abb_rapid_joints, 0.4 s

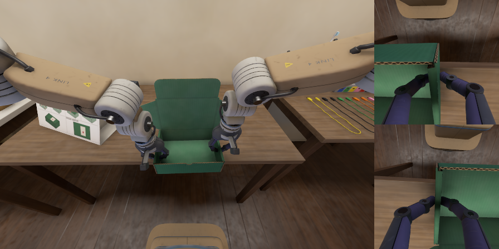R joints 119 11 -115 103 -65 15 89, 402 -129 67, 9 1 -100, -3 100 0, 3, tips 0 -8 145, 0 11 145. L joints 114 13 -114 113 -63 1 101, 385 117 37, 18 -6 -98, -3 100 -7, 4, tips 0 12 143, 0 -9 144. Torso joints 392. Base. Head 0 44. Camera 115 1 484, 72 0 -70, 0 -100 0
T_ROB_R: MoveAbsJ [118.8,11.1,-115.3,103.2,-64.7,14.5,89.3], vmax, fine, tool0;
T_ROB_R: g_MoveTo 2.8;
T_ROB_R: Set_thumb [0.0,-8.3,145.1];
T_ROB_R: Set_index [0.0,11.1,145.4];
T_ROB_L: MoveAbsJ [113.8,12.8,-113.8,112.7,-63.1,0.5,100.7], vmax, fine, tool0;
T_ROB_L: g_MoveTo 4.2;
T_ROB_L: Set_thumb [0.0,11.6,142.9];
T_ROB_L: Set_index [0.0,-9.2,144.1];
Set_torso [391.8];
Set_base [0.0,0.0,0.0];
Set_head [0.1,44.0];

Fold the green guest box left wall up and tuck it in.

T_ROB_R: MoveAbsJ [118.6,11.1,-115.4,103.2,-64.7,14.4,89.4], vmax, fine, tool0;
T_ROB_R: g_MoveTo 0.0;
T_ROB_R: Set_thumb [0.0,14.8,131.6];
T_ROB_R: Set_index [0.0,-23.1,124.7];
T_ROB_L: MoveAbsJ [115.7,7.5,-116.2,107.8,-65.2,5.2,82.4], vmax, fine, tool0;
T_ROB_L: g_MoveTo 12.3;
T_ROB_L: Set_thumb [0.0,16.8,142.1];
T_ROB_L: Set_index [0.0,-14.0,143.2];
